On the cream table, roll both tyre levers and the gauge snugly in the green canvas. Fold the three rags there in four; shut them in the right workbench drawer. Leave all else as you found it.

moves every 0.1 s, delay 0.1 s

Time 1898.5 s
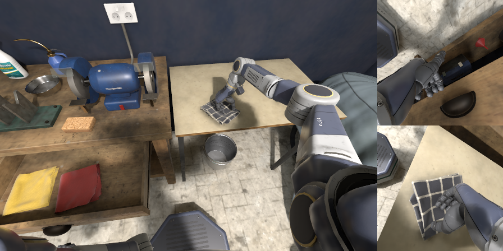C553 R547648385532594491406532511035t512512625i521561625m504563625r487563622l472565610e579576318 L384675250478499598500400499000t564404580i520467603m505464601r492469595l478471572e462634240 E492553

R504503499502500517500
R504503499502499516500
R504503499503499516500
R504503499502500514500
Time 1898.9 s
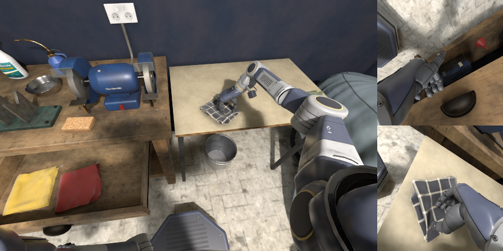C553 R547649385507600495401508512036t512512625i521562625m504563625r487563622l472565610e583582314 L384674250478499598500400499000t564404580i520467603m505464601r492469595l478471572e462634240 E492553

R503502499501500508500
hold
hold
R500503499
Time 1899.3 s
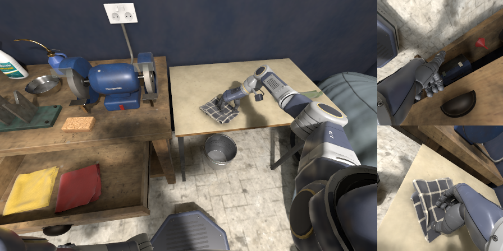C553 R548649385497600496401498512037t512512624i521564626m503565626r487563622l472565610e584584313 L384674250478499598500400499000t564404580i520467603m505464601r492469595l478471572e462634240 E492553

Rt500499500
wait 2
R499502498501502500500
R497502496501508500500
R495503494500514500500
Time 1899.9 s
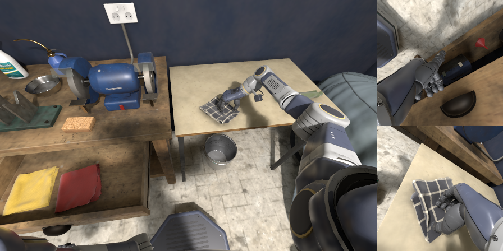C553 R547649384497600497402498518038t511511624i521564626m503565626r487563622l472565610e587584311 L384675250478499598500400499000t564404580i520467603m505464601r492469595l478471572e462634240 E492553

R494502494500516500500
R493502494500516500500
R492503494500516500500
R492503494500516500500
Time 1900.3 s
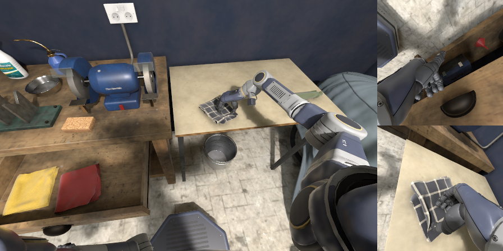C553 R544649383497600498409498541038t511511624i521563626m503565626r487563622l472565610e594587304 L384674250478499598500400499000t564404580i520467603m505464601r492469595l478471572e462634240 E492553

R492503494500516500500
R492503494500516500500
R492503494501516500500
R492503494500516500500
